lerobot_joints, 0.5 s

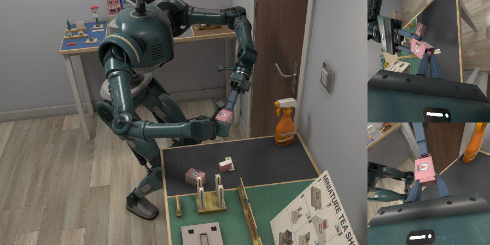R joints 50 48 -30 72 -64 97 -71, 505 -260 154, -6 86 -51, 100 3 -7, 36. L joints 96 5 -99 69 -51 44 -128, 505 -175 175, -3 -74 -67, -8 67 -74, 8. Torso joints 265. Base. Camera 1005 -1358 1060, -41 69 -59, 88 47 -6
{"right_j1.pos": 49.7, "right_j2.pos": 47.6, "right_j3.pos": -30.2, "right_j4.pos": 72.1, "right_j5.pos": -64.3, "right_j6.pos": 96.5, "right_j7.pos": -71.4, "right_grip.pos": 33, "left_j1.pos": 95.6, "left_j2.pos": 5.0, "left_j3.pos": -99.5, "left_j4.pos": 69.3, "left_j5.pos": -50.5, "left_j6.pos": 44.1, "left_j7.pos": -127.5, "left_grip.pos": 7, "t1.pos": 264.7, "forward.pos": 0.0, "left.pos": 0.0, "turn_left.pos": 0.0}

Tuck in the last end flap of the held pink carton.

{"right_j1.pos": 49.7, "right_j2.pos": 47.6, "right_j3.pos": -30.2, "right_j4.pos": 72.1, "right_j5.pos": -64.3, "right_j6.pos": 96.5, "right_j7.pos": -71.4, "right_grip.pos": 30, "left_j1.pos": 95.8, "left_j2.pos": 2.9, "left_j3.pos": -99.1, "left_j4.pos": 67.1, "left_j5.pos": -50.5, "left_j6.pos": 44.6, "left_j7.pos": -127.1, "left_grip.pos": 8, "t1.pos": 264.7, "forward.pos": 0.0, "left.pos": 0.0, "turn_left.pos": 0.0}
